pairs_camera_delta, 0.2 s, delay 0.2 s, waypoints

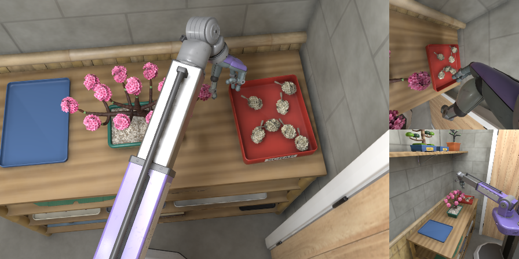R 89 -114 1148, -3 84 54, 76 -33 56, 70, tips 15 5 122, 24 90 123, 6 90 123, -9 31 76, -18 32 68. Base. Camera 2053, 0 -39 -92

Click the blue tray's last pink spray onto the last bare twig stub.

position x=+50 y=+64 z=-23 rotation rx=+1.6 ry=+3.3 rz=+5.1 grip=+1 thumb thumb_x=+0 thumb_y=-1 thumb_z=+0 index index_x=+0 index_y=+0 index_z=+0 middle middle_x=+0 middle_y=+0 middle_z=-1 ring ring_x=+0 ring_y=+1 ring_z=+1 little little_x=+0 little_y=+1 little_z=+2 | base forward=+0 left=+0 turn_left=+0.0
